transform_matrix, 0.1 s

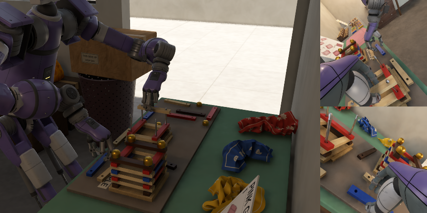R 385 -189 46, 0 -1 -100, 100 4 0, 28, tips 15 25 124, 24 69 126, 6 68 126, -10 40 66. L 451 76 127, 0 0 -100, -1 100 0, 15, tips 14 -32 124, 24 -61 125, 6 -62 125, -10 -43 55. Base. Camera 922 -1007 634, -34 85 -39, 93 37 1
right matrix: -0.045 0.999 0.001 0.385 0.999 0.045 -0.007 -0.189 -0.007 0.001 -1.000 0.046; gripper: 0.028; thumb: 0.015 0.025 0.124; index: 0.024 0.069 0.126; middle: 0.006 0.068 0.126; ring: -0.010 0.040 0.066
left matrix: -1.000 -0.008 -0.003 0.451 -0.008 1.000 -0.002 0.076 0.003 -0.002 -1.000 0.127; gripper: 0.015; thumb: 0.014 -0.032 0.124; index: 0.024 -0.061 0.125; middle: 0.006 -0.062 0.125; ring: -0.010 -0.043 0.055
base: 0.000 0.000 0.000

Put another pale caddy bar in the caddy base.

left matrix: -1.000 -0.009 -0.004 0.451 -0.009 1.000 -0.002 0.076 0.004 -0.002 -1.000 0.117; gripper: 0.000; thumb: 0.016 -0.050 0.118; index: 0.022 -0.052 0.122; middle: 0.006 -0.053 0.121
